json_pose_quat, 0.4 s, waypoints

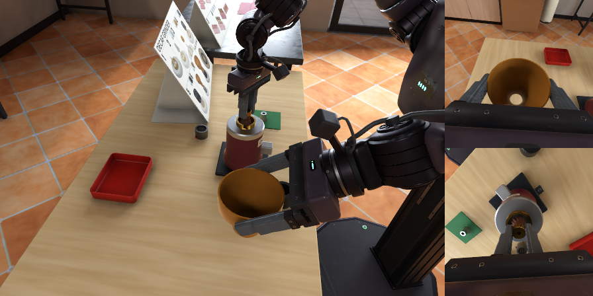R 524 -129 181, 0 0 -100, 77 64 0, 21. L 604 230 284, 79 -25 -56, -29 -96 0, 94. Base. Camera 693 513 641, -12 -74 -67, -99 15 2
{"right": {"position": [0.524, -0.129, 0.181], "rotation": [0.001, -0.423, -0.906, 0.002], "gripper": 0.021}, "left": {"position": [0.604, 0.230, 0.284], "rotation": [0.071, 0.872, -0.131, 0.466], "gripper": 0.094}, "base": [0.000, 0.000, 0.000]}

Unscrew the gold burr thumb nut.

{"right": {"position": [0.524, -0.130, 0.181], "rotation": [0.003, -0.444, -0.896, 0.002], "gripper": 0.037}, "left": {"gripper": 0.088}}
